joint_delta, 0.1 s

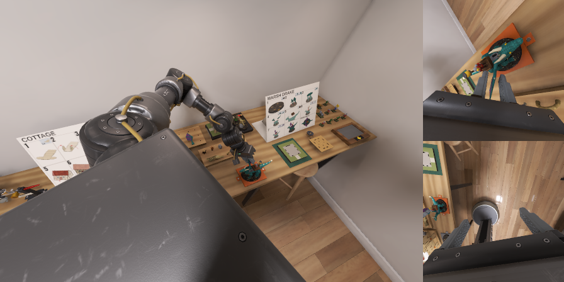R joints 131 33 -122 104 -75 30 156, 513 -280 449, 0 0 -100, 0 -100 0, 110. L joints 69 50 -110 110 -23 -22 152, 489 212 103, 34 -44 -83, -26 80 -53, 24. Torso joints 922. Base. Head 50 53. Camera 98 57 760, 39 47 -80, 77 -64 0

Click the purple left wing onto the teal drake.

R500500500501500500501500 L504506501507496500501500 B500500500
